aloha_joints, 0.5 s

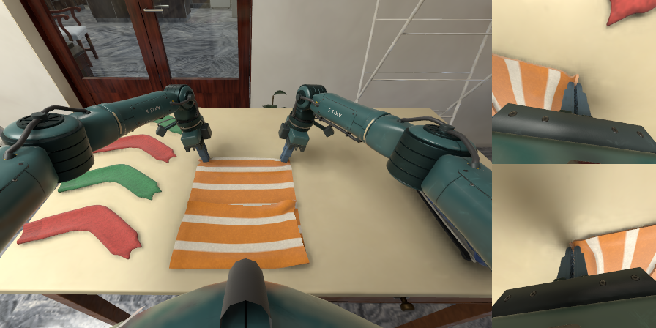R joints 77 12 -84 36 -89 79 -67, 621 -124 168, -3 21 -98, -100 0 3, 4. L joints 81 13 -97 38 -78 74 -67, 621 129 169, -2 -20 -98, 100 0 -2, 3. Torso joints 380. Base. Head 0 45. Camera 111 0 642, 71 0 -70, 0 -100 0
[1.413, 0.227, -1.688, 0.671, -1.354, 1.292, -1.165, 0.02, 1.340, 0.205, -1.458, 0.634, -1.552, 1.373, -1.176, 0.03, 0.380, 0.000, 0.000, 0.000, -0.001, 0.780]

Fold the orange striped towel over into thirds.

[1.501, 0.438, -1.719, 1.122, -1.450, 1.188, -0.920, 0.02, 1.368, 0.436, -1.476, 1.125, -1.626, 1.312, -0.907, 0.02, 0.380, 0.000, 0.000, 0.000, -0.001, 0.779]
